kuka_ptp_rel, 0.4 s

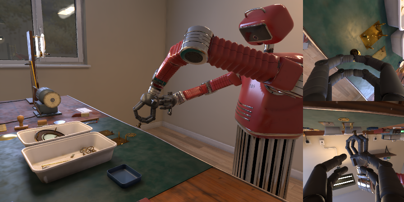R joints 48 61 -66 116 11 10 -37, 522 -94 141, 50 86 0, -86 50 0, 30, tips 18 -23 147, 18 23 146, -18 23 146, -18 -23 146. L joints 113 9 -122 89 -94 65 98, 597 35 77, 39 13 -91, 87 27 41, 0, tips 18 8 130, 18 -7 130, -18 -6 129, -18 6 129. Torso joints 451. Camera 440 992 375, 11 -97 -20, -99 -11 2

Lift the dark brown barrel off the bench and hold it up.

R: GRIP(30.4)
L: PTP_REL {A1 0.82, A2 0.56, A3 6.84, A4 -8.00, A5 12.58, A6 5.99, A7 0.74}
